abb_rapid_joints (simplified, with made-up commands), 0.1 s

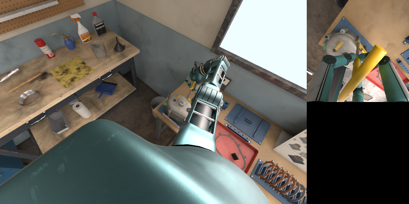R joints -16 60 30 41 -90 91, 612 234 240, -1 2 -100, 27 -96 -2, 7, tips 0 -13 150, 9 5 149, -10 6 149. Torso joints 829. Base. Camera 78 49 888, 36 37 -86, 72 -69 0
MoveAbsJ [-16.4,60.1,30.2,41.0,-89.9,90.9], v10, fine, tool0;
g_MoveTo 7.1;
Set_thumb [0.0,-13.3,150.1];
Set_index [9.1,5.3,149.3];
Set_middle [-10.1,5.8,149.4];
Set_torso [829.1];
Set_base [0.0,0.0,0.0];

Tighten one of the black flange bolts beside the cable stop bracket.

MoveAbsJ [-16.3,56.3,38.1,41.0,-88.7,98.7], v400, fine, tool0;
g_MoveTo 26.7;
Set_thumb [0.0,14.6,130.0];
Set_index [-20.8,-13.7,122.3];
Set_middle [20.9,-15.2,120.4];
